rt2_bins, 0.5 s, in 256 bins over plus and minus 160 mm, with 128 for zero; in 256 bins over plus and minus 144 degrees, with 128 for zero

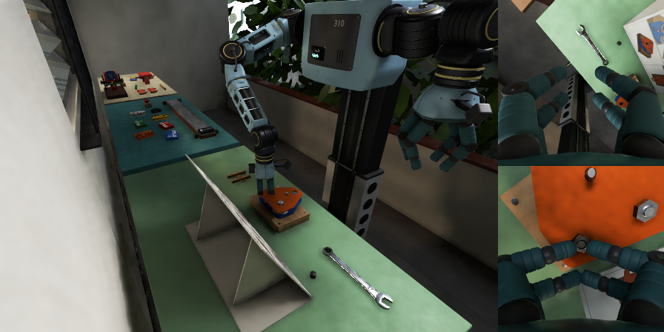R 343 3 62, -1 4 -100, 45 89 3, 8, tips 19 -12 109, 19 13 109, -19 7 108, -19 -6 108. L 261 430 382, 0 0 -100, 79 -61 0, 30, tips 19 23 131, 19 -23 131, -19 -23 131, -19 23 131. Base. Camera 746 645 620, -41 -76 -50, -88 48 -2

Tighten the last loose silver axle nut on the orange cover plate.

0 115 120 127 128 128 78 255 128 130 127 128 125 126 128 126 127 128 130 127 128 128 128 128 128 128 187 128 128 128 128 128 128 128 128 128 128 128 128 128 128 128
